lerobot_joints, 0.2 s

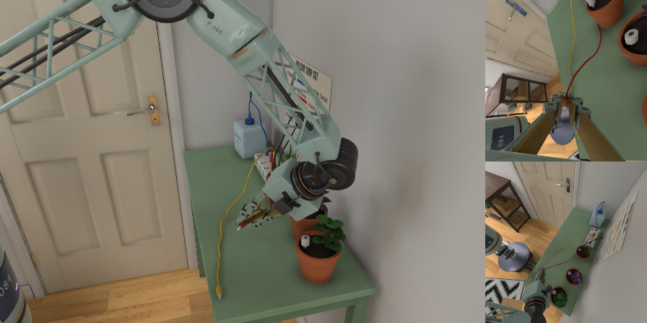R joints 9 58 86 28 74 97, 752 38 165, -46 52 -72, 66 -34 -67, 13. Torso joints 232. Camera 572 -754 776, 19 86 -47, 97 -22 -3
{"j1.pos": 9.0, "j2.pos": 58.2, "j3.pos": 86.1, "j4.pos": 27.6, "j5.pos": 74.2, "j6.pos": 97.3, "grip.pos": 7, "t1.pos": 232.1}

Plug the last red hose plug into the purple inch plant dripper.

{"j1.pos": 12.9, "j2.pos": 59.0, "j3.pos": 88.7, "j4.pos": 40.9, "j5.pos": 74.8, "j6.pos": 88.7, "grip.pos": 0, "t1.pos": 232.2}
